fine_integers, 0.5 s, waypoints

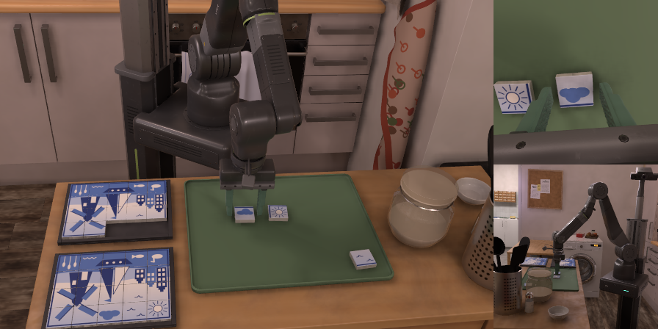R 323 -362 28, 0 0 -100, -87 -49 0, 54. Base. Camera 659 -1194 825, -30 74 -60, 91 41 6
32294,-36194,2765,-27091,15847,36,5411,0,0,0

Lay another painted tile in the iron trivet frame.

32288,-36221,2415,-27093,15848,28,3711,-11,-6,1
